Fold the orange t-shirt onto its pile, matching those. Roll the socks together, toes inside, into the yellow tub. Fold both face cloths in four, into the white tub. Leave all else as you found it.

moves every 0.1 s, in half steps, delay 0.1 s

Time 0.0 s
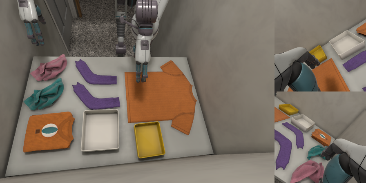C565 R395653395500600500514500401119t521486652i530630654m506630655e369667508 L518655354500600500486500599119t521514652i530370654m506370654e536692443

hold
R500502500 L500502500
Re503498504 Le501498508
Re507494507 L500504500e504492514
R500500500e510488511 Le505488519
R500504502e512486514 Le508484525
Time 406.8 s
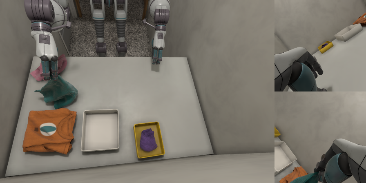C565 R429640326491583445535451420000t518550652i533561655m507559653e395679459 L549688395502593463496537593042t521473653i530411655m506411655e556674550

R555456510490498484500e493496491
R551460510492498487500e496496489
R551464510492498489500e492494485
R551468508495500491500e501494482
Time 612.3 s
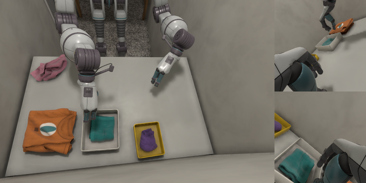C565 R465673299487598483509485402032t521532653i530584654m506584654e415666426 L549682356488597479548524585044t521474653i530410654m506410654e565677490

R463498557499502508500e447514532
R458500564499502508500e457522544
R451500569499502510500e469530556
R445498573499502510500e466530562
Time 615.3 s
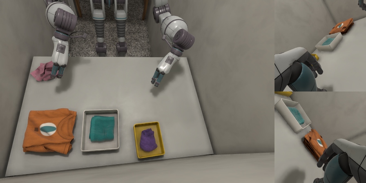C565 R417675352459589478510481402031t521532653i530584654m506584654e386681478 L549682356488597479548524585044t521474653i530410654m506410654e565677490

hold
hold
R491502505502502502500
R482506509503502505500
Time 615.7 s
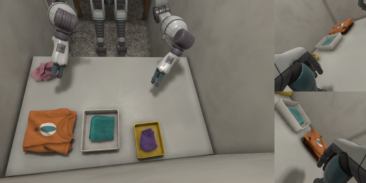C565 R416674352459589478510481402031t521532653i530584654m506584654e389682479 L549682356488597479548524585044t521474653i530410654m506410654e565677490

R474508514505504505500
R467510519505506507500
R460512522507508509500
R456514524509508509500
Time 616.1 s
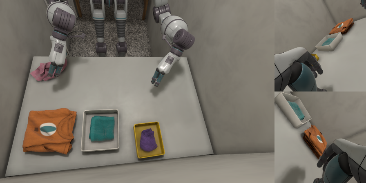C565 R411676354456588482508484402031t521532653i530584654m506584654e387682481 L549682356488597479548524585044t521474653i530410654m506410654e565677490

R456512522507506509500
R461512520507506509500
R469510516505506507500
R478506511505504505500
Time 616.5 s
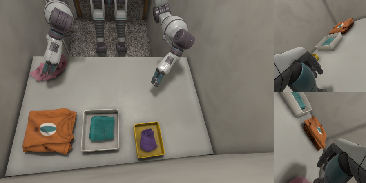C565 R402679359449585488504489401031t521532653i530584654m506584654e383681485 L549682356488597479548524585044t521474653i530410654m506410654e565677490

R489502506
hold
R500500500
hold
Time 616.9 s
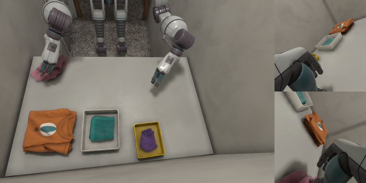C565 R399679361447585491503491400031t521532653i530584654m506584654e382681486 L549682356488597479548524585044t521474653i530410654m506410654e565677490

hold
Re519506507
Re539512512
hold
hold
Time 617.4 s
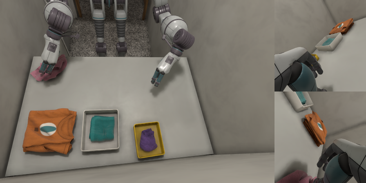C565 R399679361447585491503491400031t521532653i530584654m506584654e386682486 L549682356488597479548524585044t521474653i530410654m506410654e565677490

hold
hold
hold
L500500500
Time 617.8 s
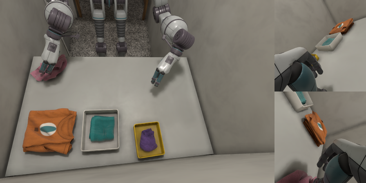C565 R399679361447585491503491400031t521532653i530584654m506584654e387682487 L549682356488597479548524585044t521474653i530410654m506410654e565677490

hold
R490504497502496502500
R479508495503492505500
R469512491505488505500
R467512491505488505500
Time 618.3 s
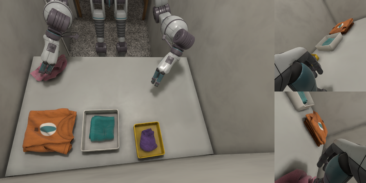C565 R398680360446584491506493400031t521532653i530584654m506584654e385682487 L549682356488597479548524585044t521474653i530410654m506410654e565677490

R465512491503488505500
R469512491503488505500
R477508492504490503500
hold
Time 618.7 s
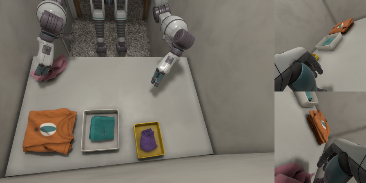C565 R391682358444582489514496401031t521532653i530584654m506584654e376679488 L549682356488597479548524585044t521474653i530410654m506410654e565677490

hold
hold
hold
hold
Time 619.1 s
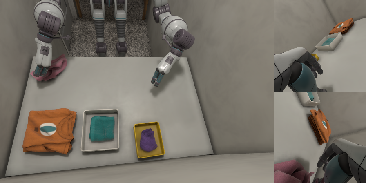C565 R389683358444582488517497401031t521532653i530584654m506584654e375678487 L549682356488597479548524585044t521474653i530410654m506410654e565677490

Re510504503
Re533512507
Re557520511
Re567522510
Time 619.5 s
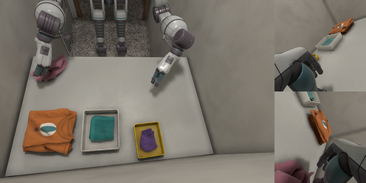C565 R389683358444582488517497401031t521532653i530584654m506584654e377679488 L549682356488597479548524585044t521474653i530410654m506410654e565677490

R502500500e569520510
Re566516508
R500500500
hold
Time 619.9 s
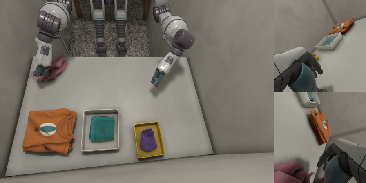C565 R390683358444582488516497401031t521532653i530584654m506584654e391683490 L549682356488597479548524585044t521474653i530410654m506410654e565677490

hold
hold
hold
R494502497500496500500
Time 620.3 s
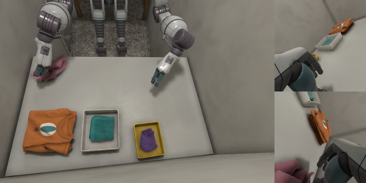C565 R389683358444582488516497401031t521532653i530584654m506584654e392684490 L549682356488597479548524585044t521474653i530410654m506410654e564677490

R484504496500492500500
R477510494502488500500
R475516494502486500500
R481520495502486500500
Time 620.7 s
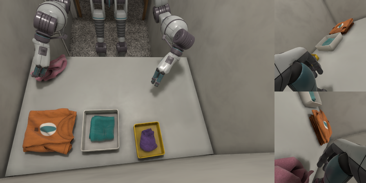C565 R387684357444582486521498402031t521532653i530584654m506584654e388683491 L549682356488597479548524585044t521474653i530410654m506410654e564677490

R488524498500488500500
R494526499
R498530502
R500526500
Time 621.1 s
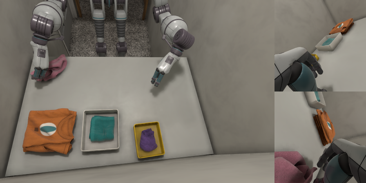C565 R384689356445582482529498404031t521532653i530584654m506584654e382681494 L549682356488597479548524585044t521474653i530410654m506410654e564677490

R500520500
R500510500
R500504500
hold
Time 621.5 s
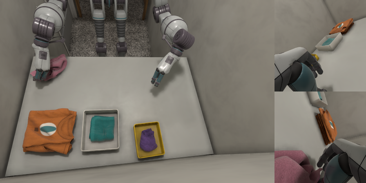C565 R384693356445582482529498404031t521532653i530584654m506584654e383681496 L549682356488597479548524585044t521474653i530410654m506410654e564677490

hold
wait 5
R504500501
R508500501
R512502504
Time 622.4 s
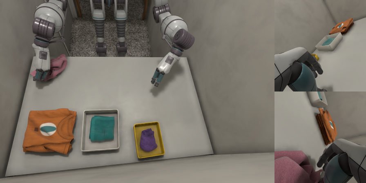C565 R384693356445582482529498404031t521532653i530584654m506584654e383681496 L549682356488597479548524585044t521474653i530410654m506410654e564677490

R512502504
hold
hold
hold
